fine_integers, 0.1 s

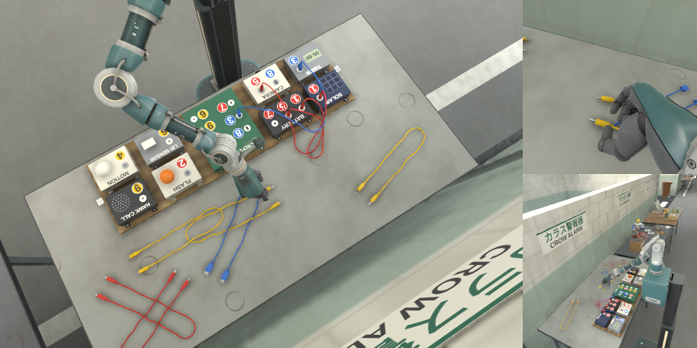R 599 -218 34, 7 37 -92, 98 -21 -1, 11, tips 17 28 106, 18 65 108, 6 44 75, -10 40 66, -22 39 59. Base. Camera 801 -354 1187, -20 13 -97, 53 85 0
59910,-21757,3404,-22272,-17943,-4339,1132,1747,2809,10611,1760,6530,10810,625,4351,7450,-988,4015,6617,-2159,3924,5946,0,0,0

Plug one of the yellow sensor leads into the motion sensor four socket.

60316,-21532,1070,-21855,-17166,-5637,1122,1731,2788,10610,1751,6534,10814,620,4370,7406,-997,4037,6578,-2082,3907,5956,-5,-1,-3
